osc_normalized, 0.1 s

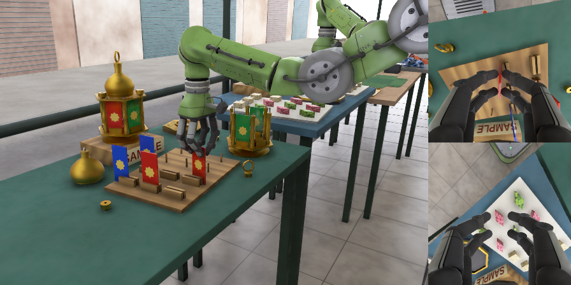R 391 -461 203, 0 0 -100, 61 79 0, 28, tips 19 -22 146, 18 22 146, -18 22 146, -18 -22 146. L 469 213 103, 0 -1 -100, 16 99 -1, 5, tips 19 11 145, 18 -10 145, -18 -10 145, -18 10 145. Base. Camera -38 878 422, 54 -77 -34, -82 -57 0

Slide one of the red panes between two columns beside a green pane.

[0.000, 0.000, 0.000, 0.000, 0.000, 0.000, 0.55, 0.000, 0.000, 0.000, 0.000, 0.000, 0.000, 0.000, 0.000, 0.000, 0.000, 0.000, 0.000, 0.000, 0.000, 0.000, 0.000, 0.000, 0.000, 0.74, 0.000, 0.007, 0.000, 0.000, -0.008, -0.001, 0.000, 0.000, 0.000, 0.000, 0.000, 0.000, 0.000, 0.000, 0.000]
